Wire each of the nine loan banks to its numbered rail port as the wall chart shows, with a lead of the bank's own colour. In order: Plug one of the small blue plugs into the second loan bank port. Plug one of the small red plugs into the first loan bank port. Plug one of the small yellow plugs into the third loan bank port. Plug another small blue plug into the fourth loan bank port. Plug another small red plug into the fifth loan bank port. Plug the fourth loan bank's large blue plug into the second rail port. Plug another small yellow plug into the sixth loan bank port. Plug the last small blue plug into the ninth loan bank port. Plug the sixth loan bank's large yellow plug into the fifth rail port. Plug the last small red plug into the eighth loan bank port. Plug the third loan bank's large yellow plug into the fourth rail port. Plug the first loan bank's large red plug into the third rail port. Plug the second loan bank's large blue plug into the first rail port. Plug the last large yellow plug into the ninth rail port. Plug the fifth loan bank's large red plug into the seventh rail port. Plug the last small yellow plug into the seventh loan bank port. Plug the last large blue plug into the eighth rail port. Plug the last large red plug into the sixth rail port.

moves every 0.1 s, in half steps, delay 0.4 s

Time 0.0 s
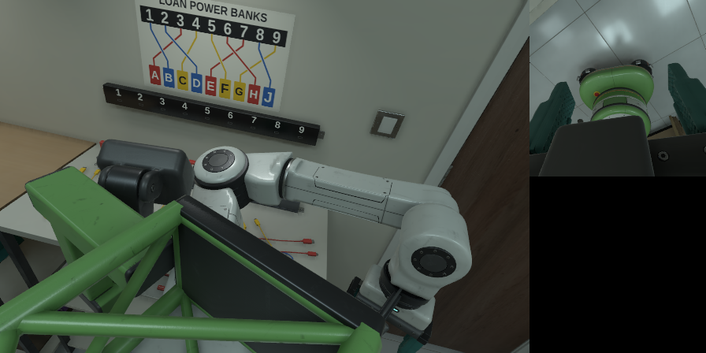C536 R561622309500600499583499444094e491578352

hold
R500496500
R500488500e500490500
R500478500e500478500
R500468500e500466500
R500458500e500458500
R500448500e500452500
R500444500e501450498
R501454498e500456500
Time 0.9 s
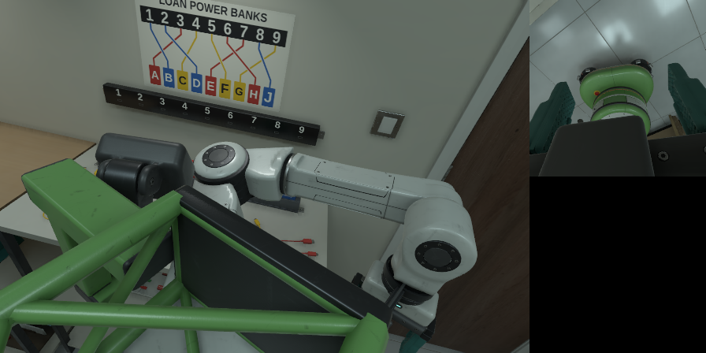C536 R561619309500600499583499444094e491576352

R501456498e500458500
R500458500e500460500
R500462500e500462500
R498464499e500464500
R498462499e500462500
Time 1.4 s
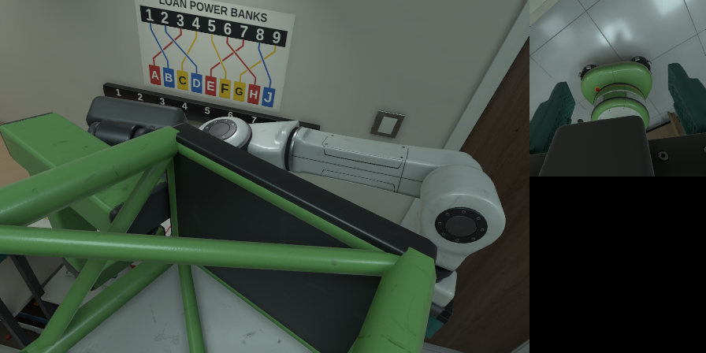C536 R561606309500600499583499444094e491564351

R500458500e500458500
R500456500e500456500
R500456500e500456500
R500456500e500458500
R501458498e500460500
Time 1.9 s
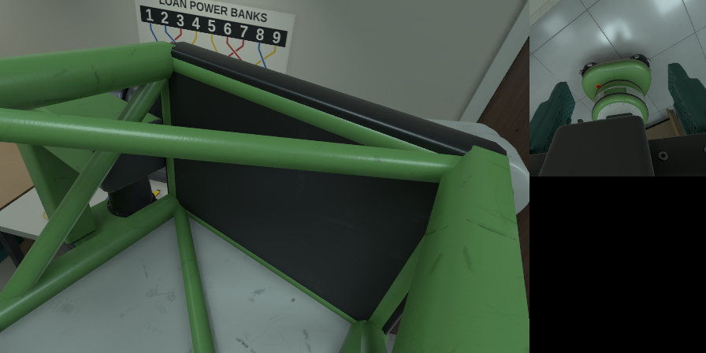C536 R561595309500600499583499444094e491554351

R501462498e500462500
R500464500e500464500
R500464500e500464500
R500466500e500466500
R500466500e500466500
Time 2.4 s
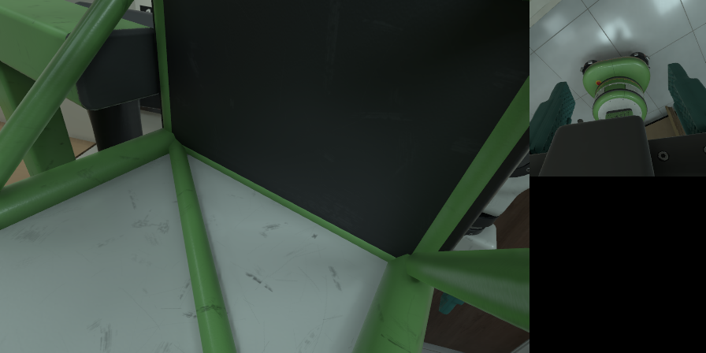C536 R561584309500600499583499444094e491542351

R500464500e500466500
R500466500e500466500
R500474500e499470502
R498484499e499478502
hold
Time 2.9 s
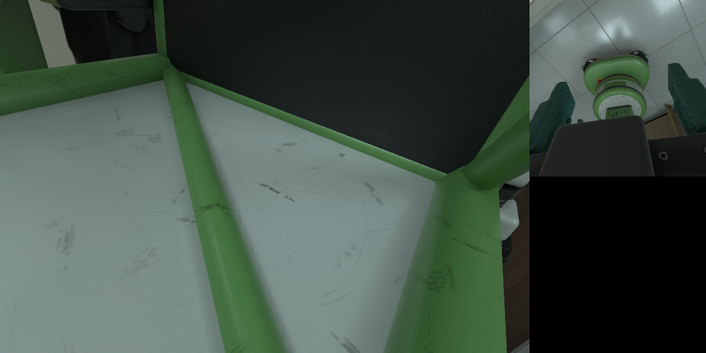C536 R561575309500600499583499444094e491533351

hold
R501498498
hold
hold
hold
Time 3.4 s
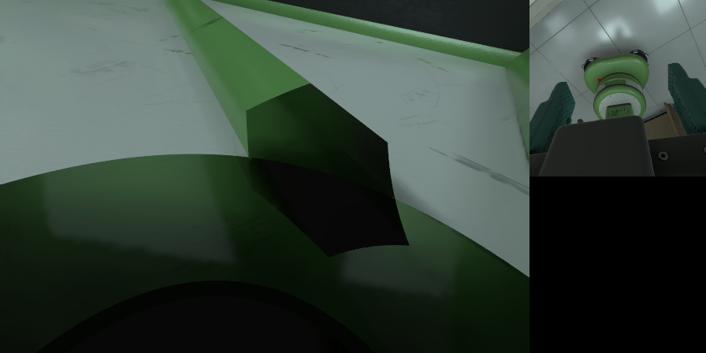C536 R561571309500600499583499444094e491527352

Re506514502
Re513538506
Re519548506
Re515538505
hold
hold
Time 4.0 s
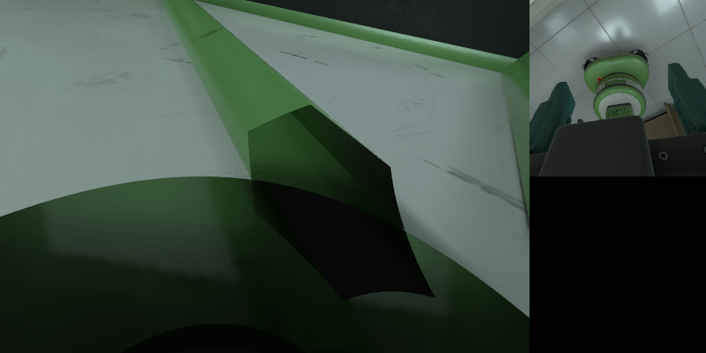C536 R561570309500600499583499444094e492528352

hold
B501501501
B504506505
B509514512
B515524520
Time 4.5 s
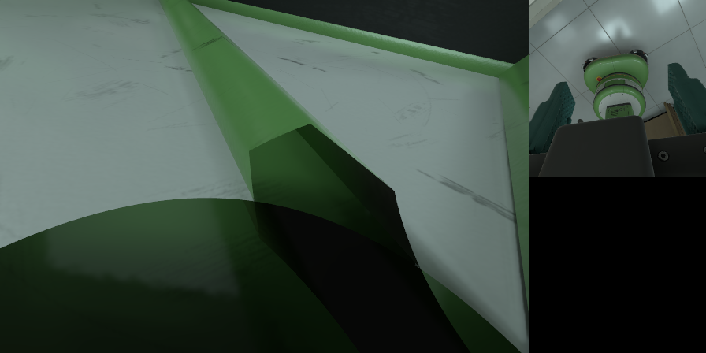C536 R561570309500600499583499444094e495535353

B520533528
B524541534
B528547539
B531551542
B532553545
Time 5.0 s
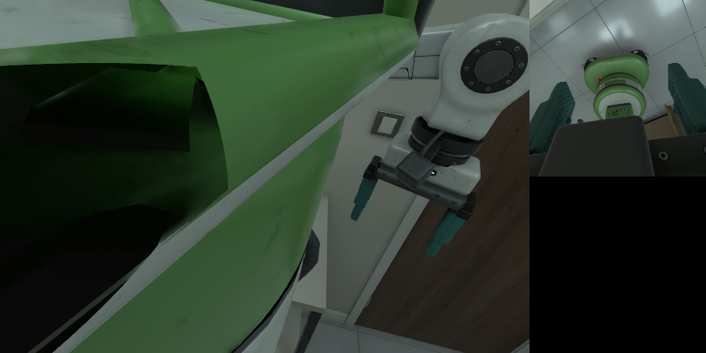C536 R551570323500600499585500448094e486535361

B532554546
B532554545
B531551543
B528546539
B524540534
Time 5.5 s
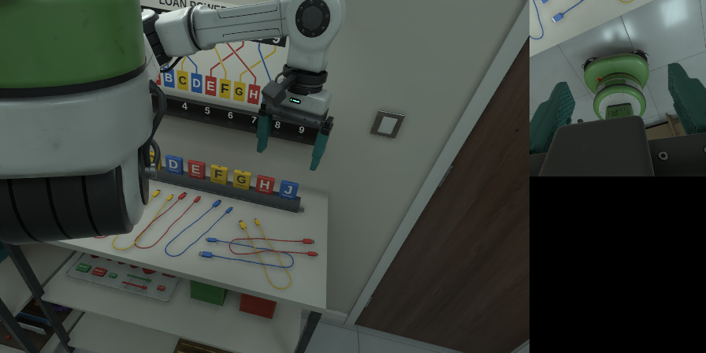C536 R515570366500600499592499462094e446535392

B519532527
B514523520
B509514512
hold
hold
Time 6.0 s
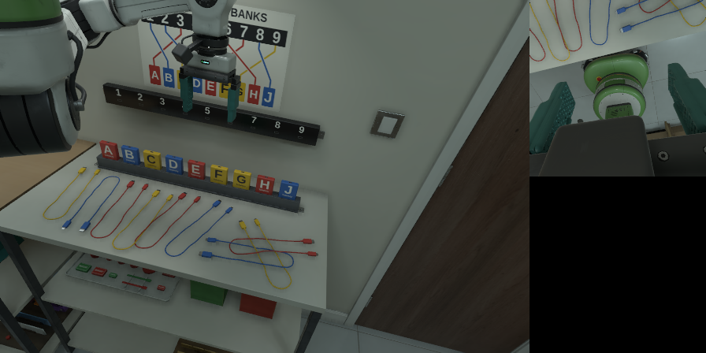C536 R474570401501600499597499476094e400535418

hold
hold
hold
hold
R479514500500500500460
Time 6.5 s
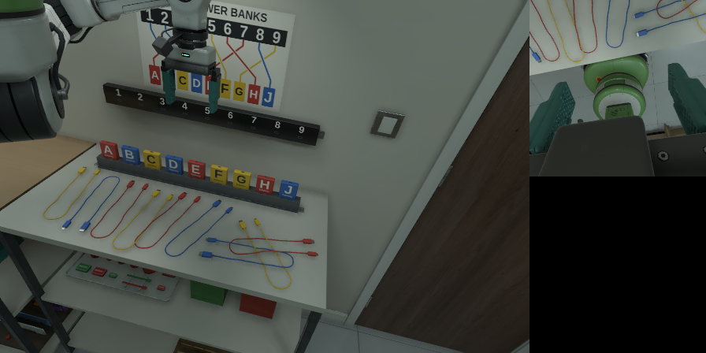C536 R466570407501600499598499479094e388535423

R454530500500504500460e453544483
R432542502498524499460
R422550502496544499500e429594461
R420552502496558499460e424576449
R422552502496564499460e417542438
R424548501496568499460e415514431
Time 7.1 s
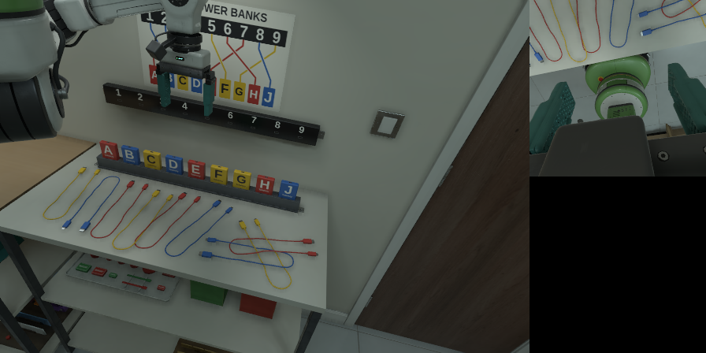C536 R461573408501600499598499478094e383539421

R426548502496568499460e422510429
R430544501496570499500e431502432
R432544502497570497500e438504430
R432542502497570497500e445506430
R432540502495572496500e452508432
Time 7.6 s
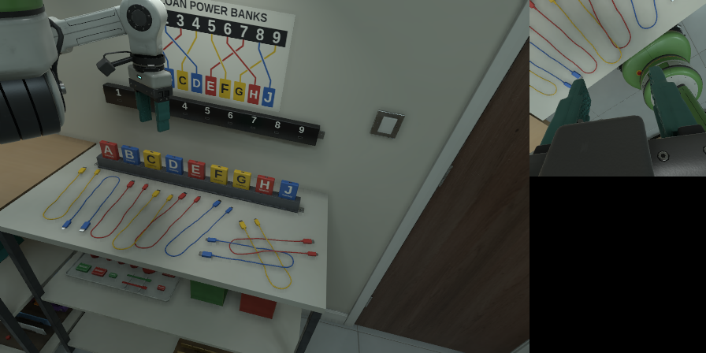C536 R441587409501600496574496433056e362554407

R435542500495572496500e461502437
R437542501495570496500e463508438
R437540501494570494500e470498442
R437540501492572493500e473500445
R434540502492572493500e476502448
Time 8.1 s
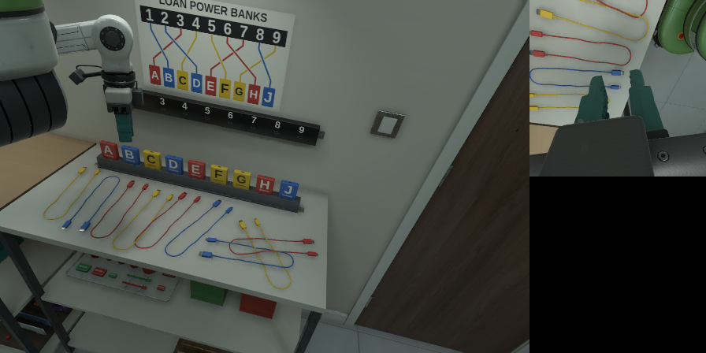C536 R423599409500600492519492402025e346556389

R434542502492570491500
R434542502493570489500
R435542500493570489500
R432544502493568489500
R430548501492568487500
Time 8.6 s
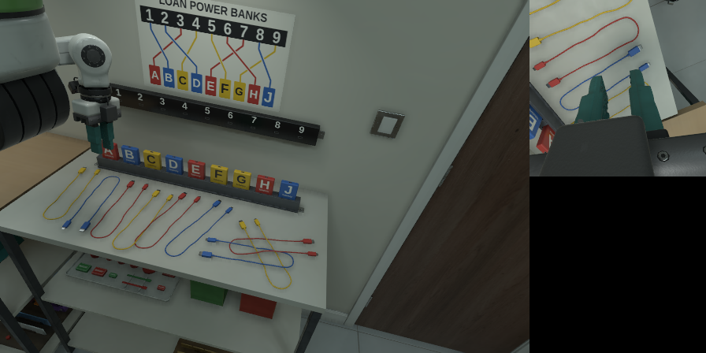C536 R406610410499599486456487411025e337557374

R429552500492566485500
R431558499492566485500e494506471
R435566498492562485500e496508478
R444574497494556486500
R463572492497536491500
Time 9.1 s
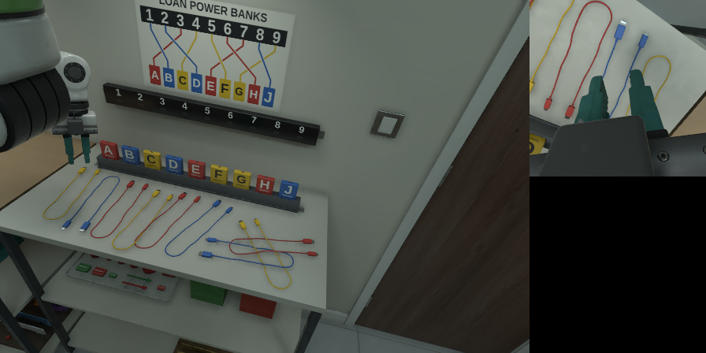C536 R388622411498598480412489455025e333560362

R482560492
R495534496
R501512498500500500500
hold
hold
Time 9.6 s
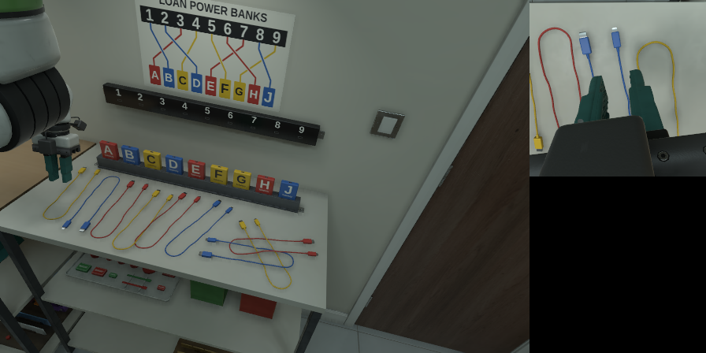C536 R372640410499597474400500503025e333565356

hold
R500498500
hold
R500498500
R500498500
hold
R500498500
hold
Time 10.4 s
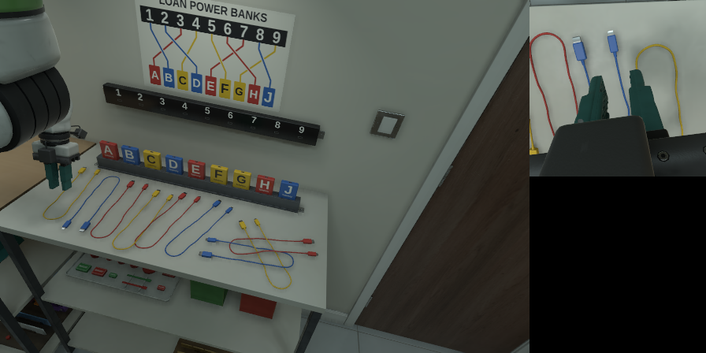C536 R372645410499597474400500504025e333567355

hold
R502524494
R504550489
R505568485497498501500
R507574483
R507578483498498499500
R505574483
R503566484
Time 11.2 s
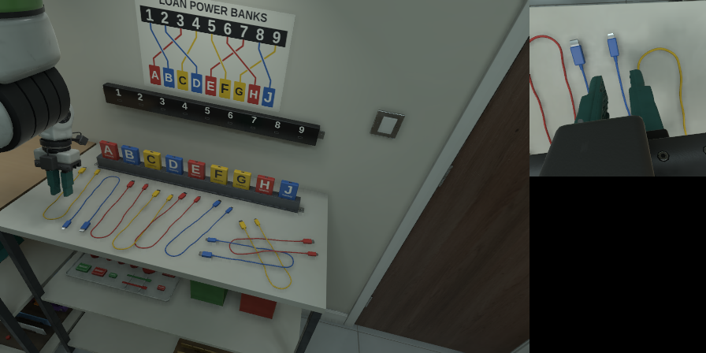C536 R372651408499596474400500504025e334570355

R502554486
R501530492499500502500
hold
hold
R500500500500500500475
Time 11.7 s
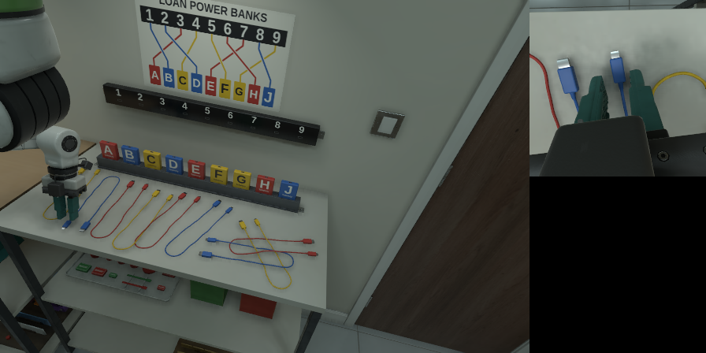C536 R373670404500596472400500502025e338580354

hold
hold
hold
hold
hold
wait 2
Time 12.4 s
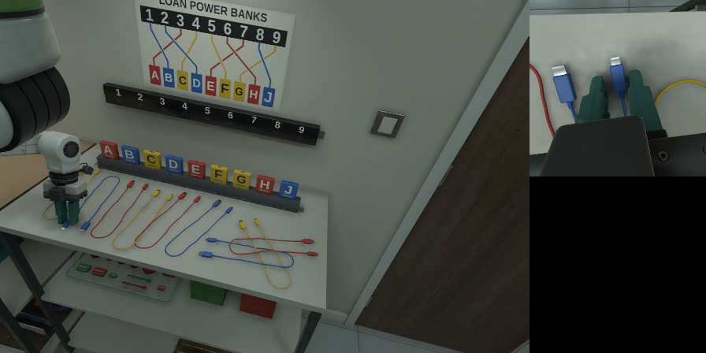C536 R374673403499596472400500502019e338582353

hold
R501474503
R504446508504498501500
R514424528518498504500
R525416548531496508500
R537422568543496511500
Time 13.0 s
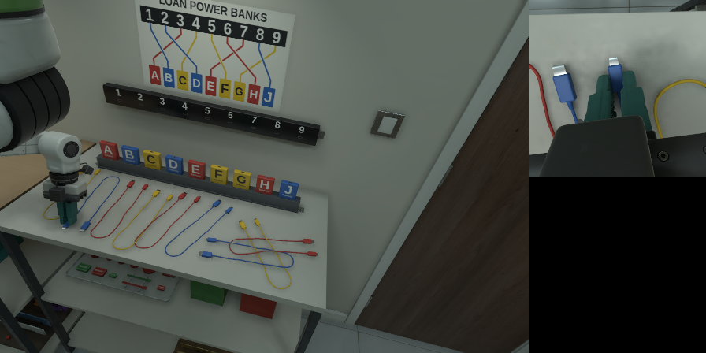C536 R373672403499596472400500502012e338582353

R542436580551496510500
R547448584558496508500
R547452582561498507500
R548456580561502505500
R546460580563504501500
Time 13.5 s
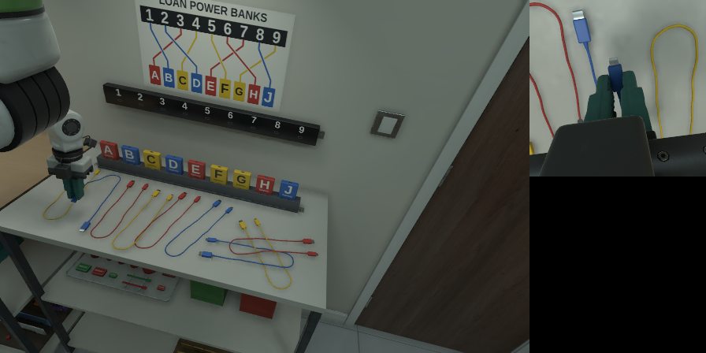C536 R380653415494600497400494499012e335575353

R545462577564506497500
R545462575564510497500
R543464576562512497500e525560466
R542466580561516494500e531564468
R534472584557520493500e531556476
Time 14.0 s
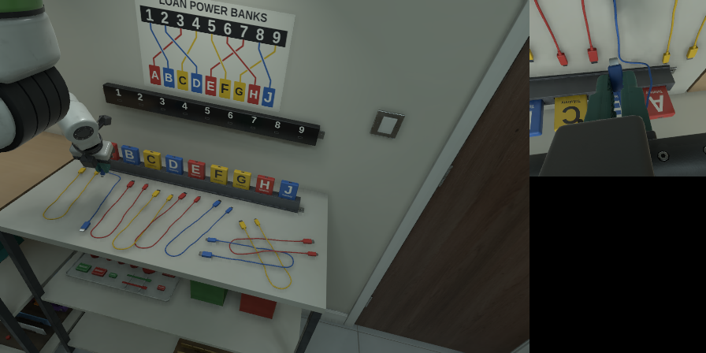C536 R392641437492586550400493495012e336579352

R526480590552524493500e528546490
R504494594548526494500e523534505
R482510591541524496500e517524518
R464522566526516498500
R460526540
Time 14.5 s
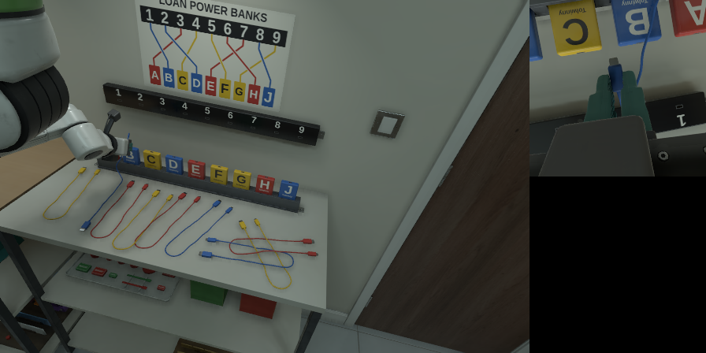C536 R403632458506549587400500507012e343593345

R469518518
hold
hold
hold
hold
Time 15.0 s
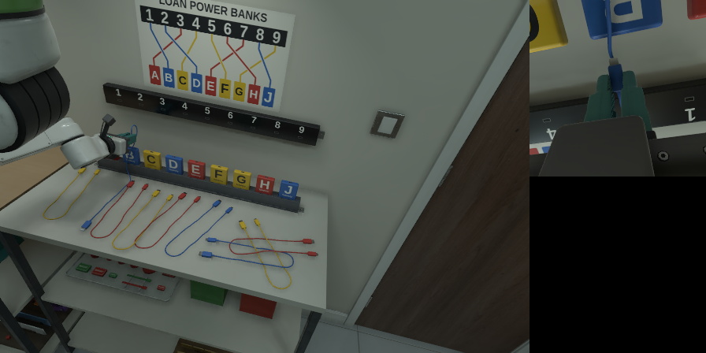C536 R398635475520526595402500521012e346597349

hold
R500502500
hold
R500502500
hold
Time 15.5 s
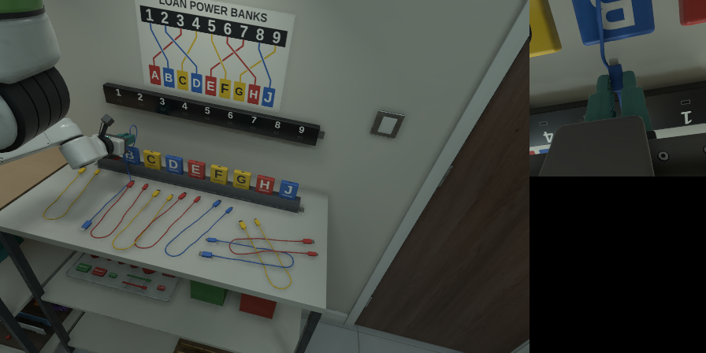C536 R397636476520526595402500521012e346597349

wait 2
R491508501497498501500
R483516501494496500500
R487518500496498501500
R496514499
R500512500
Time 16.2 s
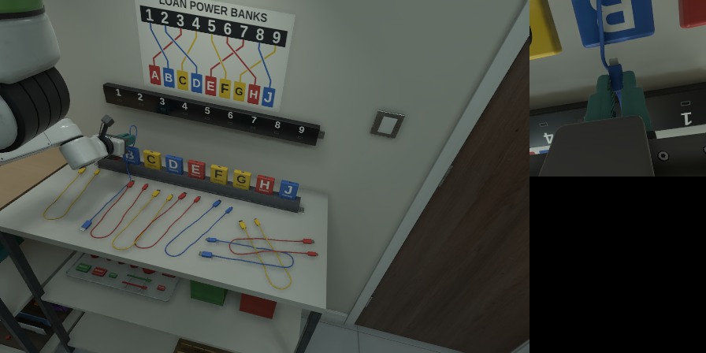C536 R397636476520526595402500521012e346597349

R498512499
R498516499
R500522500
R500526500
R499524502
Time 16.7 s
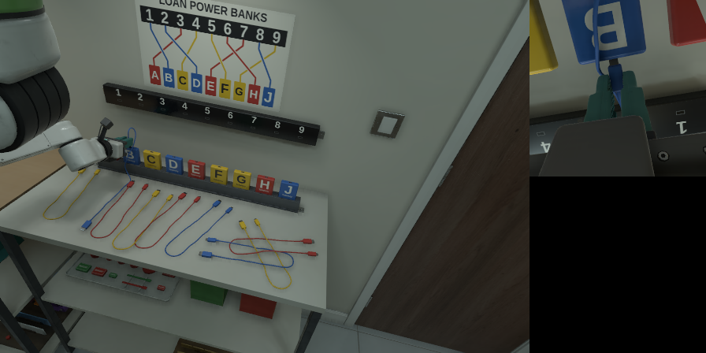C536 R395640476518528594402499519012e346597350

R498522499
hold
hold
R499526502
R499530502
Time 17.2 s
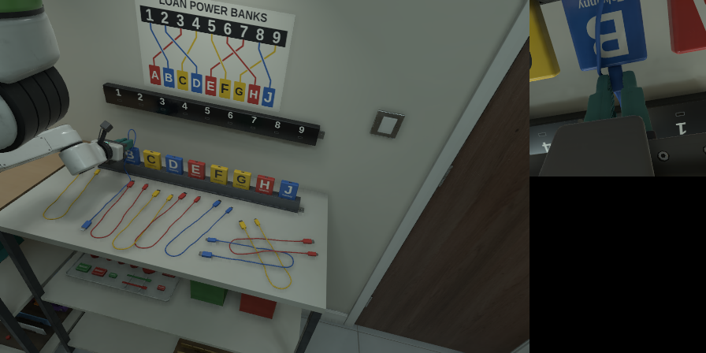C536 R395641476519526595402500520012e348600348

hold
hold
R499534502
R499538502
hold
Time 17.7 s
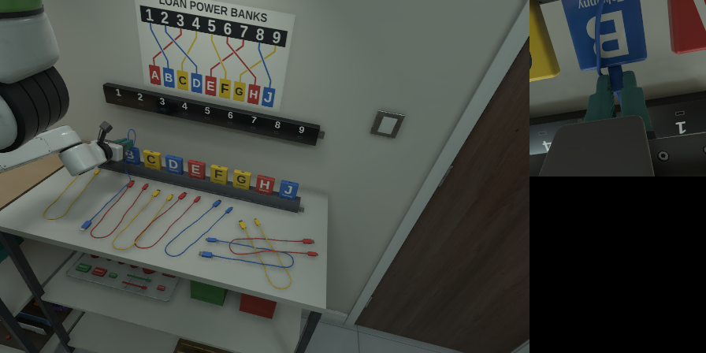C536 R395641476519525595402500520012e348600348

hold
hold
hold
R499518502
R499504502489498503512
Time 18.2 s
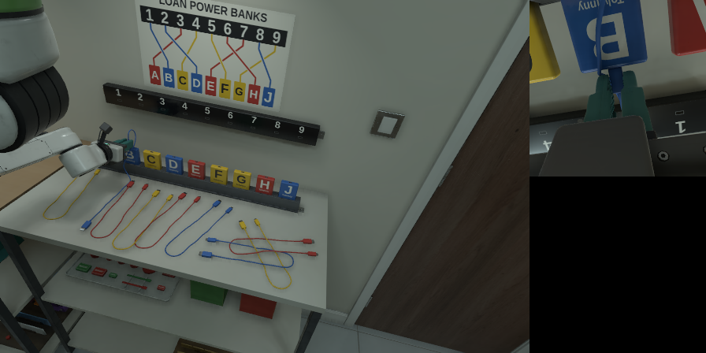C536 R395641476519524595402500520012e349602347

R500500500
R500500500
hold
hold
hold
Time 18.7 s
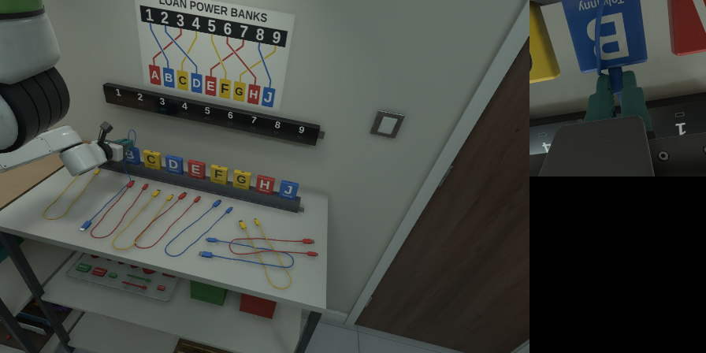C536 R395641476519526595402500519012e348600348

hold
hold
R496492473
R490482446
R484472419499500497500
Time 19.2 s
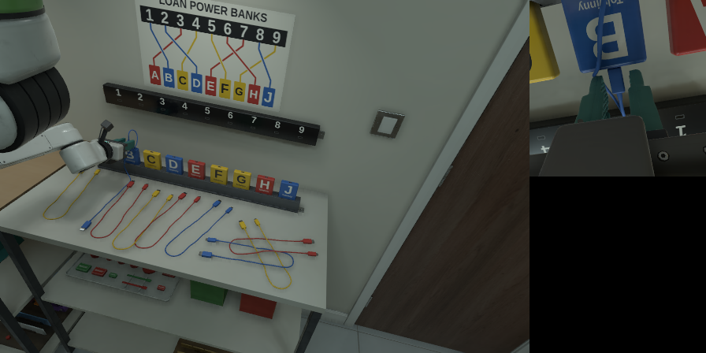C536 R395641476518529594402500519024e347598350

R483466407495498490500e478468409
R487470422484488470500
R493478448472480449500
R499486464467474439500
R504490468467470439500e493486487
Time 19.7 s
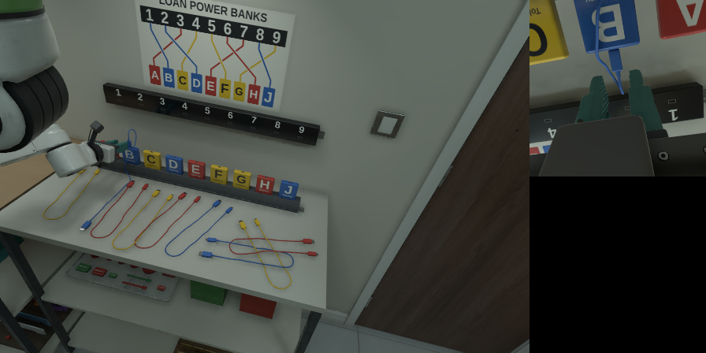C536 R392637463518529594402501519024e344595340

R511500472466468441500e508510488
R515508478468466442500
R519512485467462444500
R522514490469460446500
R523516493469458446500
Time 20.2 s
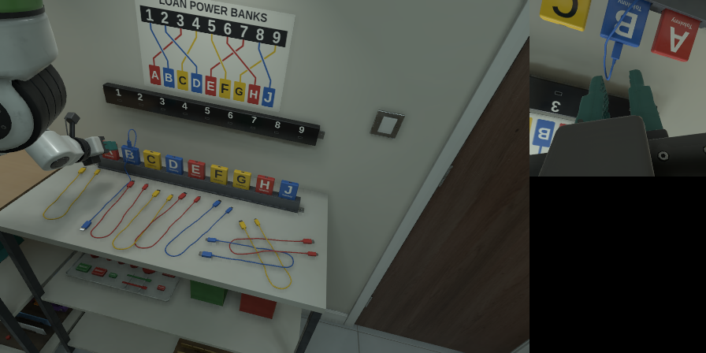C536 R391632451516545588412547491024e340588329

R522518496468454448500e557574514
R521518498469452451500e562576522
R523518501471450453500e562570528
R521518500470448457500e563562534
R521518500469446459500
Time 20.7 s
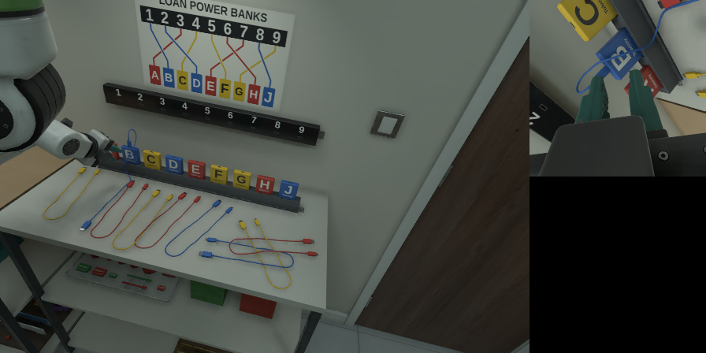C536 R396636447514563576456573448024e347599329

R520520502471444459500
R518520502472442462500
R518520502474440464500
R520520502473438466500
R520522502472436470500
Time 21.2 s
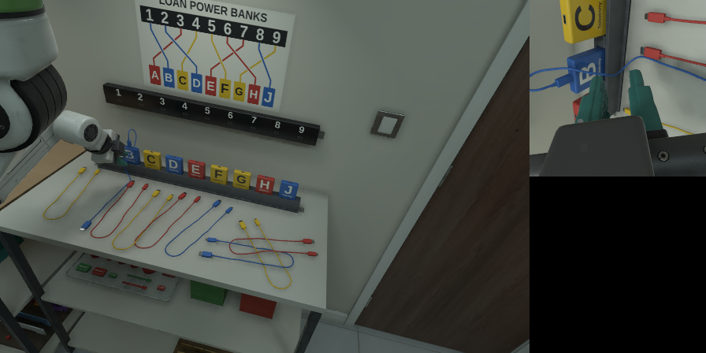C536 R402641447510578561517559421024e364617336

R518524504473434473500
R518526504474434475500
R518530504476432478500
R515532505477432480500
R513536506478436483500
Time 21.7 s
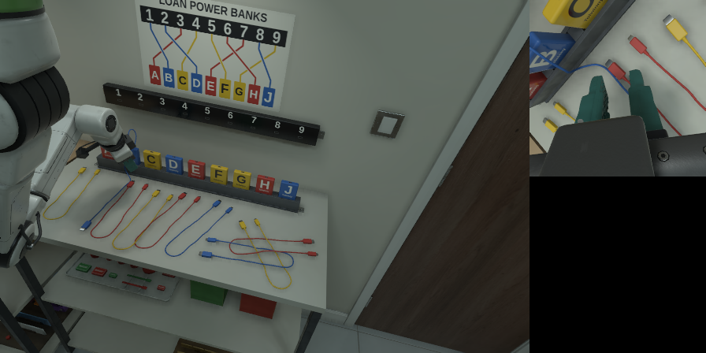C536 R407647448507590544573526436024e381627347

R510546507487458489500
R508552507495482496500
R503534503
R499510502
hold
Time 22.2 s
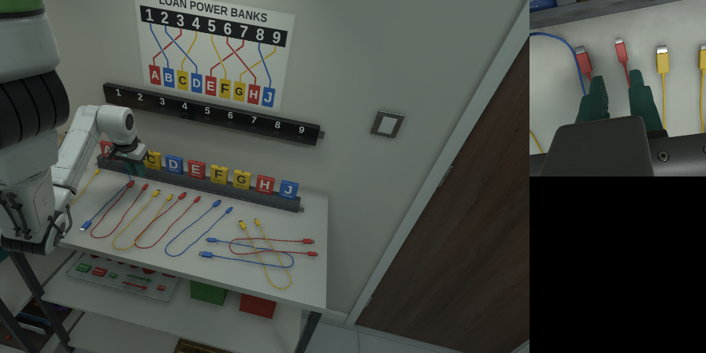C536 R411656449503597526599500486024e391629357

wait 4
R500498500
hold
hold
hold
R503522505
R506546508
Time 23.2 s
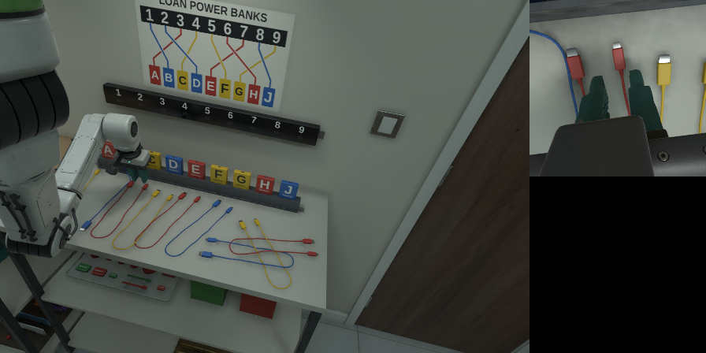C536 R412661450503597525599500490024e394630357

R505554510502500501500
R503546509e506502495
R500526506e498500499
hold
R500500500
R500500500500502500476
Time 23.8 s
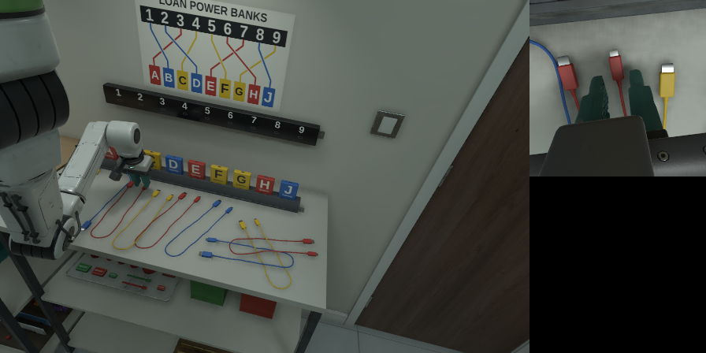C536 R413669451503597525599500490024e396631356

R500500500
R500498500500500500500
hold
hold
hold
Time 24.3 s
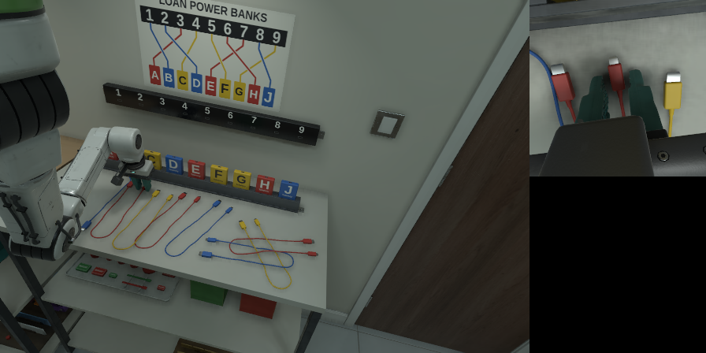C536 R413673452503597526599500489024e396631356

hold
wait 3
R496480480
R492462460502504501500
R489458461507520504500
R488462471512538510500e546516460
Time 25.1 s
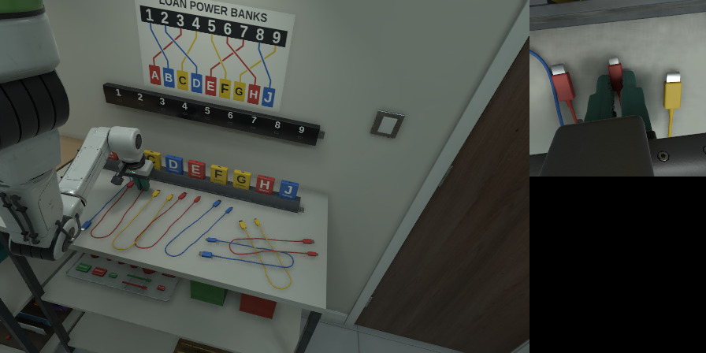C536 R413672452503597526599500489012e396631356

R485460481517550514500
R483454493522556517500e498502468
R480454502524562522500e438488472
R474458509525566527500e412480472
R472460514527566527500e413474477
